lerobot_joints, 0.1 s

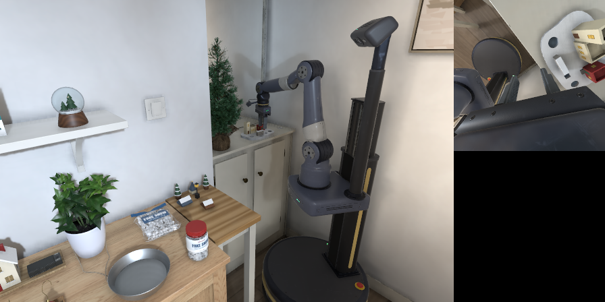R joints 67 19 85 -2 75 -76, 215 -385 206, -2 -4 -100, 17 -98 4, 47. Torso joints 447. Base. Camera 667 1070 648, -15 -92 -37, -99 17 -2
{"j1.pos": 66.9, "j2.pos": 18.6, "j3.pos": 84.9, "j4.pos": -2.3, "j5.pos": 74.7, "j6.pos": -76.3, "grip.pos": 43, "t1.pos": 447.1, "forward.pos": 0.0, "left.pos": 0.0, "turn_left.pos": 0.0}

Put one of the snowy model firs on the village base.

{"j1.pos": 62.2, "j2.pos": 12.9, "j3.pos": 93.5, "j4.pos": -2.9, "j5.pos": 71.6, "j6.pos": -65.8, "grip.pos": 43, "t1.pos": 447.1, "forward.pos": 0.0, "left.pos": -0.3, "turn_left.pos": 0.0}
